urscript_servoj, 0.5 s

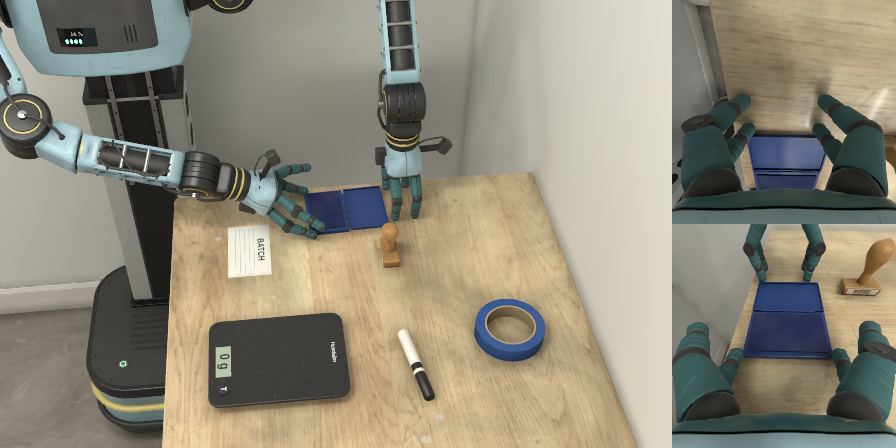R joints 58 -18 -100 60 96 -17 52, 326 356 28, -7 88 -47, 100 7 0, 112, tips 19 -82 123, 19 82 123, -19 65 128, -19 -57 131. L joints -3 114 -41 106 -72 44 3, 315 527 16, 0 0 -100, 100 6 0, 69, tips 19 43 131, 19 -42 131, -19 -42 131, -19 42 131. Torso joints 749. Camera 1584 308 1179, -72 5 -69, 9 100 -2
servoj([1.0043, -0.3055, -1.7386, 1.0461, 1.6757, -0.2991, 0.9138]) # right
rq_move(0) # right
set_thumb([0.019, -0.082, 0.123]) # right
set_index([0.019, 0.082, 0.123]) # right
set_middle([-0.019, 0.065, 0.128]) # right
set_ring([-0.019, -0.057, 0.131]) # right
servoj([-0.0458, 1.9871, -0.7149, 1.8440, -1.2563, 0.7679, 0.0527]) # left
rq_move(98) # left
set_thumb([0.019, 0.043, 0.131]) # left
set_index([0.019, -0.042, 0.131]) # left
set_middle([-0.019, -0.042, 0.131]) # left
set_ring([-0.019, 0.042, 0.131]) # left
set_torso([0.749])

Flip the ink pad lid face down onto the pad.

servoj([1.0056, -0.3054, -1.7398, 1.0471, 1.6745, -0.2983, 0.9166]) # right
set_middle([-0.019, 0.053, 0.131]) # right
set_ring([-0.019, -0.042, 0.133]) # right
servoj([-0.0304, 2.0221, -0.7097, 1.8930, -1.2515, 0.7723, 0.0795]) # left
rq_move(97) # left
set_index([0.019, -0.043, 0.131]) # left
set_middle([-0.019, -0.043, 0.131]) # left
set_ring([-0.019, 0.043, 0.131]) # left
